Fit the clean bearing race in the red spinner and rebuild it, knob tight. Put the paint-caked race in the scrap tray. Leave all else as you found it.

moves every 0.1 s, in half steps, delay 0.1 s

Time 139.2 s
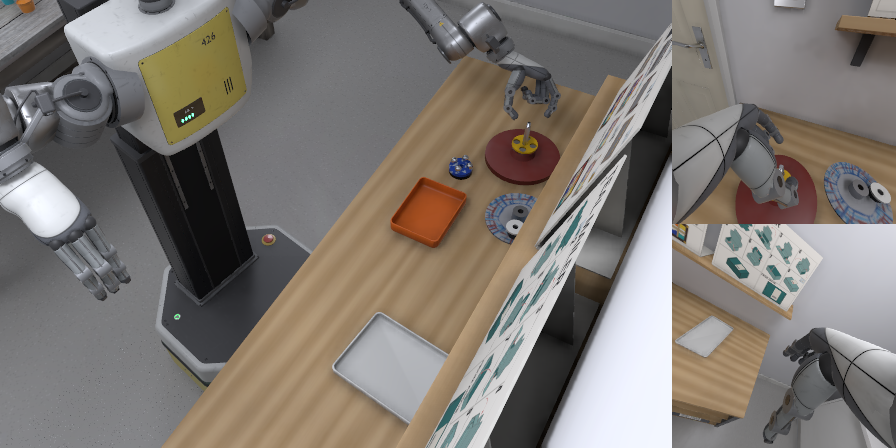C552 R406673376500600500574500432104t509490633i525612635m507613635r489613631e307651407 L591759527501578438400497495035t513485627i516415627m507453580r489457571e509719627

L453514494527522491500t501492498i501510499e510458505
L446522496529524492500i500505500e510462502
L445526497529524492500t500497500i500504500e507470502
L444530496529524492500t500497500e509478497
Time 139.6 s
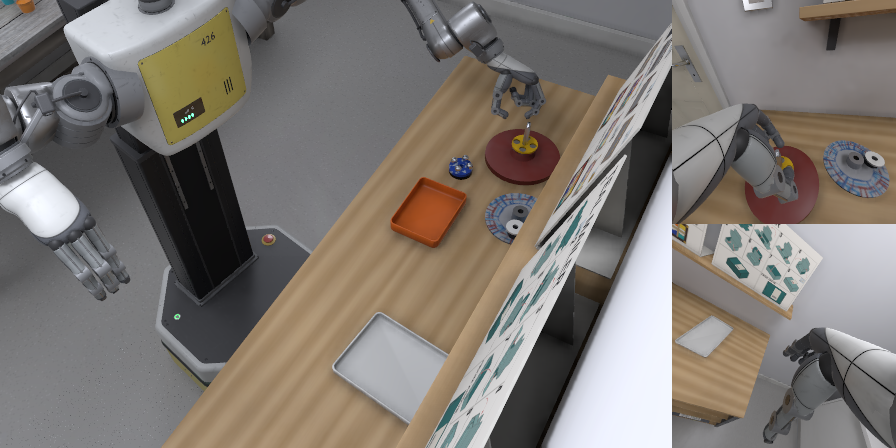C552 R406673376500600500574500432104t509490633i525612635m507613635r489613631e307651407 L582762527498588453400502509019t515475622i517426623m507453580r489457571e510711629

L445534494530524491500t499502500i500502500e512488492
L445538494529524492500t499500500i501505499m500500499r500500499e510498490
L446538496529524492500t500499500i500501500m500499500r500499500
L446538496529524492500t500499500r500499500
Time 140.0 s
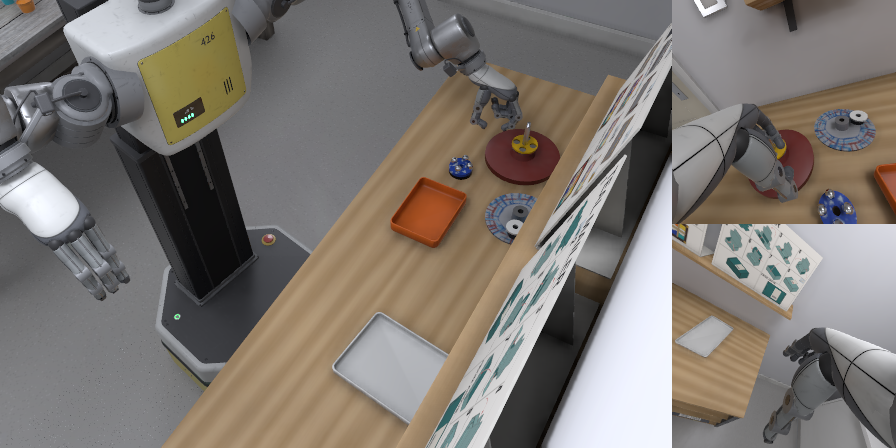C552 R406673376500600500574500432104t509490633i525612635m507613635r489613631e307651407 L570769526497596473404505527018t516475622i518428623m507453580r489457571e511709628

L453536494527522494500t500495499i500503499m500499500r500500499
L460532496523518495500t500499500i500499500m500500501r500501500
L466536496518516496500i500501500
L470540498513512496500t500499501i500498501r500500501
